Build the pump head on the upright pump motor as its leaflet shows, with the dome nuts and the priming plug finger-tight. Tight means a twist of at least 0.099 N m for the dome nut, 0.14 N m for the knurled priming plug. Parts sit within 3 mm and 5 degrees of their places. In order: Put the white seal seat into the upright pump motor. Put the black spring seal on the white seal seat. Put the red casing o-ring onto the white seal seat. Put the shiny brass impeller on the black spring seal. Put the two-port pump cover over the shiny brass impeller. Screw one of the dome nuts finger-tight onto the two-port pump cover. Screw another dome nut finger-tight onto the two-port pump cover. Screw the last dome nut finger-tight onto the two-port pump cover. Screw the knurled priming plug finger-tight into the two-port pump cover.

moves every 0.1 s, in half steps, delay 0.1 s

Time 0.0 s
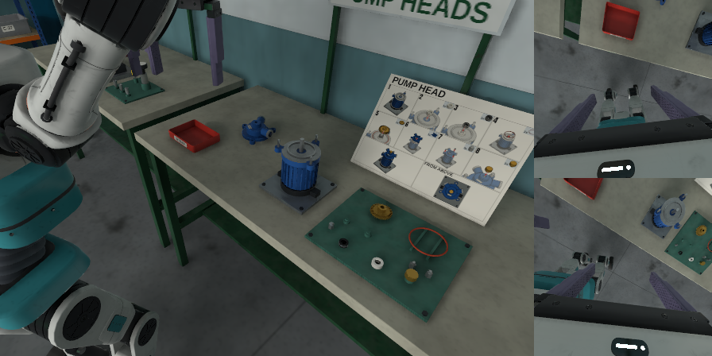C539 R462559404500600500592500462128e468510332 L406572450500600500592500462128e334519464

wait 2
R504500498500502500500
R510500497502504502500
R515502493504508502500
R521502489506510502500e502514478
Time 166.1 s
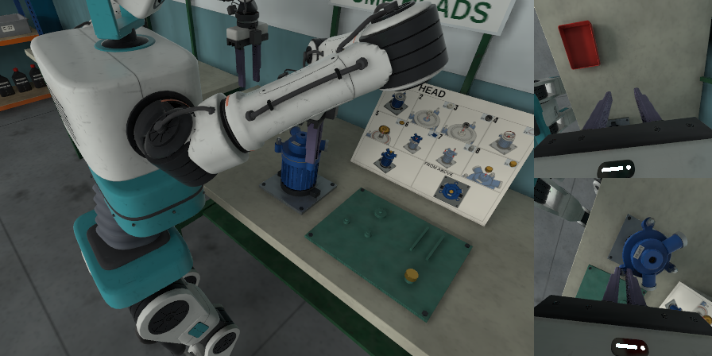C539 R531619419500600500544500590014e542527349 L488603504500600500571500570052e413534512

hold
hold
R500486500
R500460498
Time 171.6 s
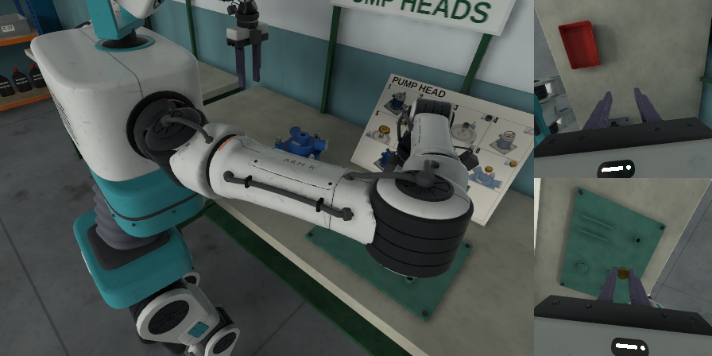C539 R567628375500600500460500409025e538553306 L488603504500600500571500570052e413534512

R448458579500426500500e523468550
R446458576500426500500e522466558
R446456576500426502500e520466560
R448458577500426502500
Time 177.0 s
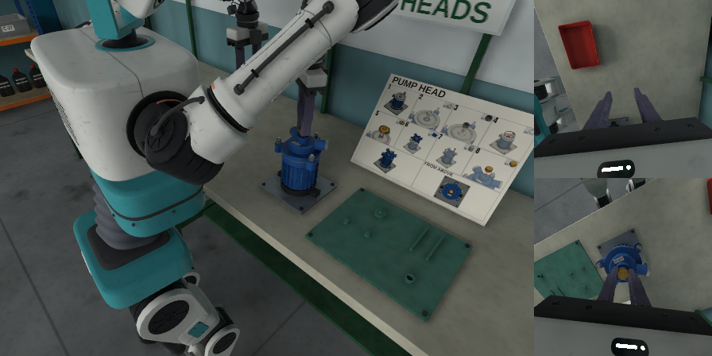C539 R526607435500600500500500600025e530514365 L488603504500600500571500570052e413534512

R500502500500616500500e502504500
R500504500500608500510
R500504500502568500500
R500504500500524500500
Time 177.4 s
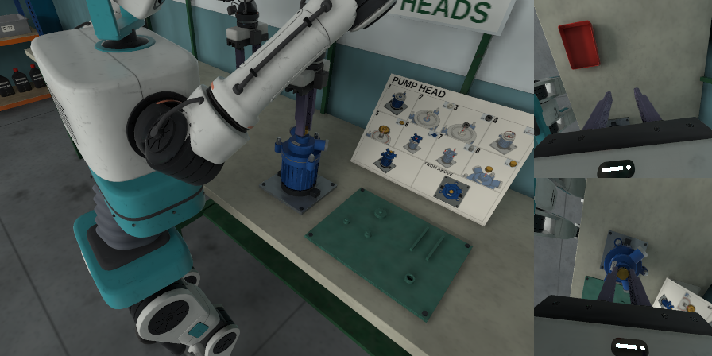C539 R526607435500600500566500575026e529513365 L488603504500600500571500570052e413534512

hold
R502500502500492500500
R500498502500452500500
R498498500500408500500
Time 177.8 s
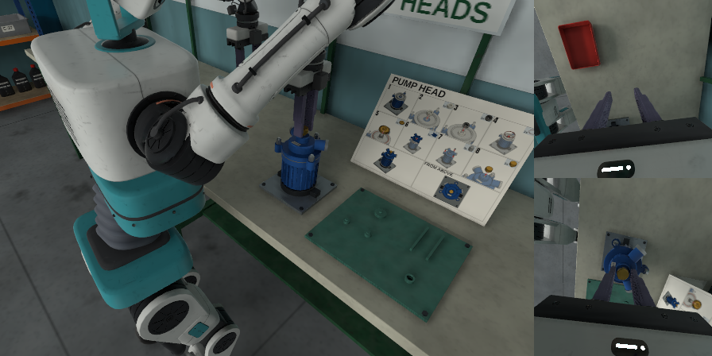C539 R526608435500600500556500583035e530514365 L488603504500600500571500570052e413534512

R500500500500388500500
R500500500500384500500
R500500500500384500500
R500500500500384500500
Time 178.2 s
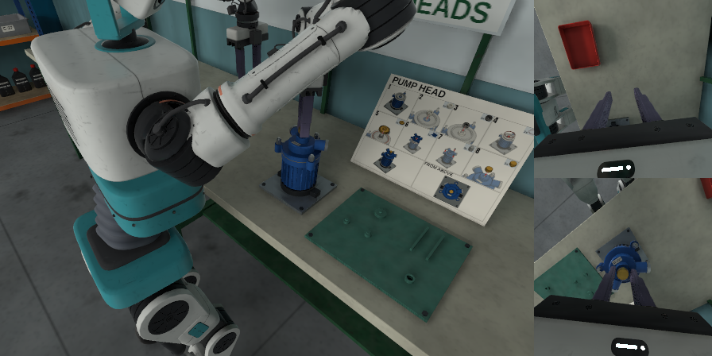C539 R526608435500600500473500596035e536521363 L488603504500600500571500570052e413534512

R500500500500384500500e516524495
R500500500500384500500
R498500498500386500500
R500500500500386500500
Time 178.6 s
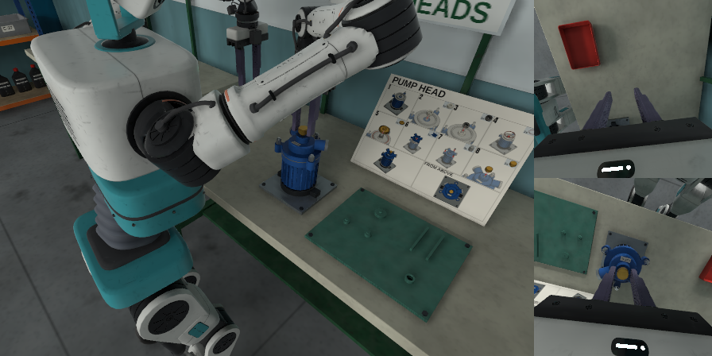C539 R526608435500600500414500551035e539525363 L488603504500600500571500570052e413534512

R500500500500384500500e510520497
R500500500500384500500
R500500500500384500500
R500498500500384500500
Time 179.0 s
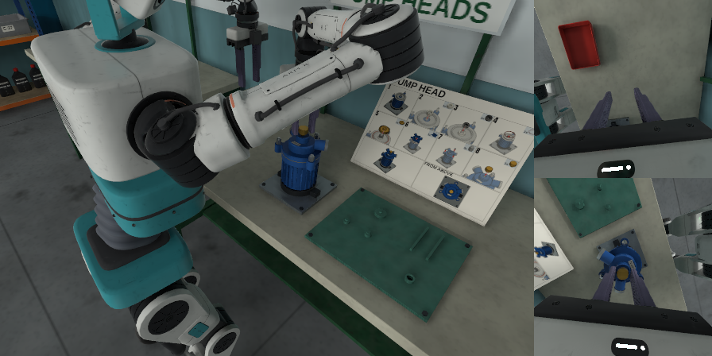C539 R526608435500600500410500457035e542532362 L488603504500600500571500570052e413534512

R500500500500384500500e506516500
R500500500500386500500
R502500500500386500500
R502500500500384500500
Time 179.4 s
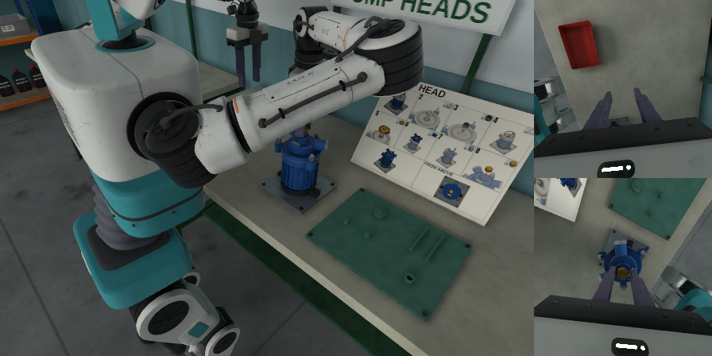C539 R526607435500600500474500403035e544536362 L488603504500600500571500570052e413534512

R500500500500384498500e506516502
R498500500500384498500
R498500500498384500500
R500500500498384500500e502510504
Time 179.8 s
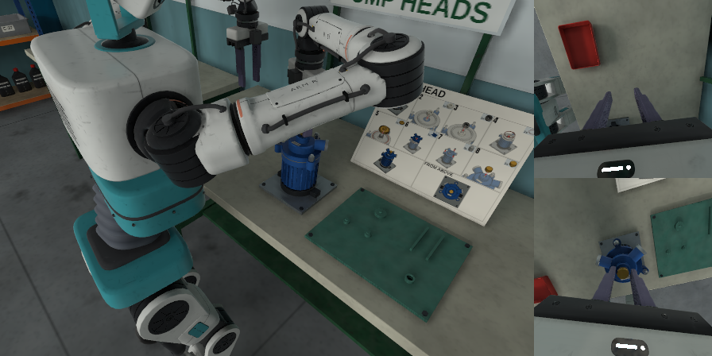C539 R526607435500600500558500418035e545540362 L488603504500600500571500570052e413534512

R500500502500384500500
R500500500500392500465
R500500498500434500500
R500500500500476498500
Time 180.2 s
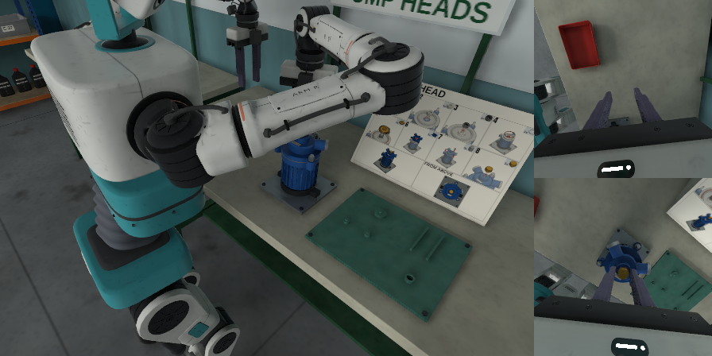C539 R526607435499600500597501477035e546543362 L488603504500600500571500570052e413534512

R500500500
hold
hold
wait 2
R500500500500550500500
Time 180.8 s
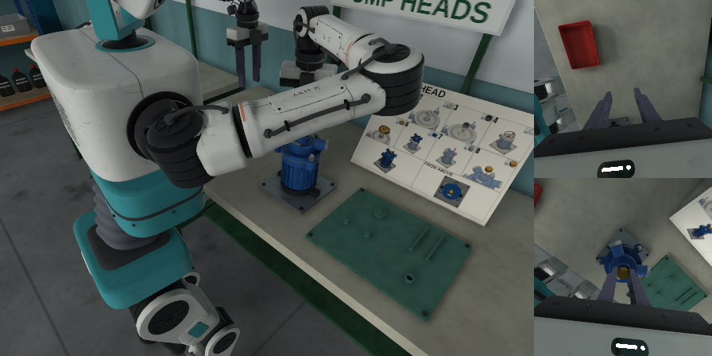C539 R526607435500600500598500479025e546543363 L488603504500600500571500570052e413534512

R500500500500598500500e496484498
R500500500500614500500
R500500500500614502500
R500500500502616502500e494480498
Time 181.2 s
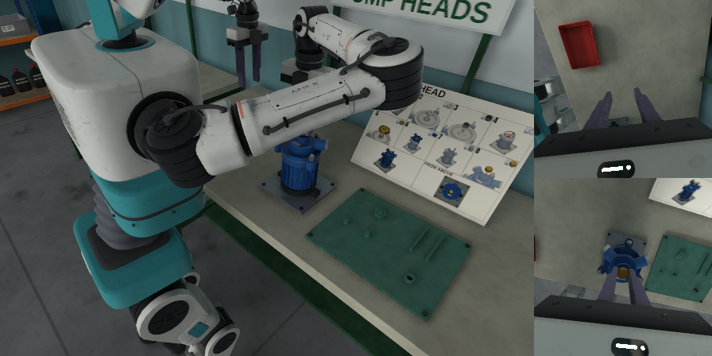C539 R526607435500600500563500422025e545540362 L488603504500600500571500570052e413534512

R500500500500616500500
R500500500500616500500
R500500500502616500500
R500500500500616500500
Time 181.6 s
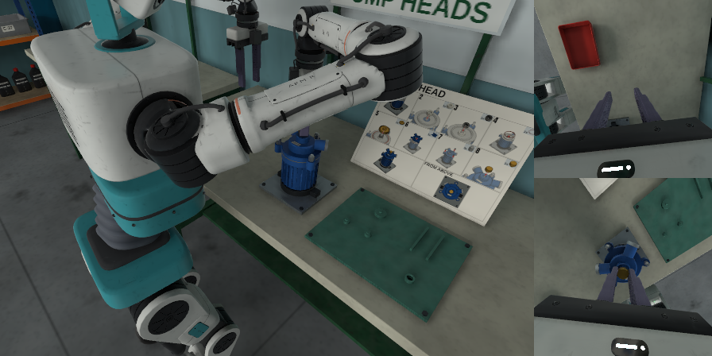C539 R526607435500600500491500400025e544537362 L488603504500600500571500570052e413534512

R500500500500616500500e492476497
R500500500500616500500
R500500498500616500500
R500500498500616500500
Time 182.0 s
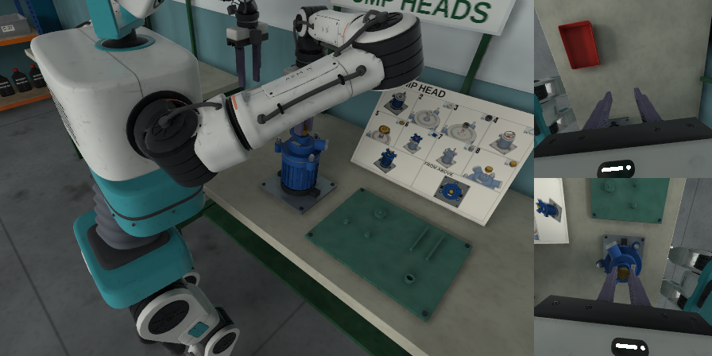C539 R526607435500600500412500452025e542531362 L488603504500600500571500570052e413534512

R500500498500616500500e486472499
R500500498500616500500
R500500498500614500500
R498500498500614500500
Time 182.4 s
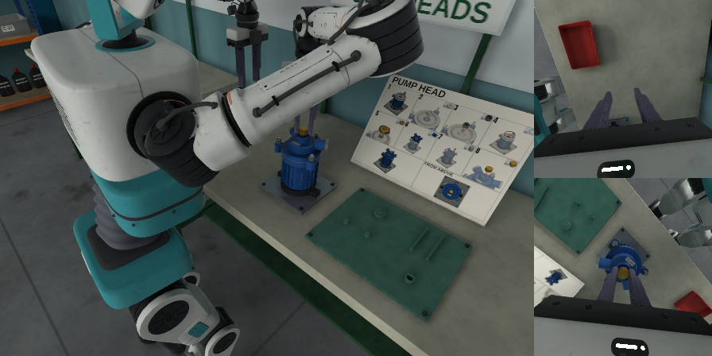C539 R526608435500600500407500537025e539526362 L488603504500600500571500570052e413534512

R498500498500616500500e484472503
R498500498500616500500
R498500500500616502500
R498500500500616502500e479470507
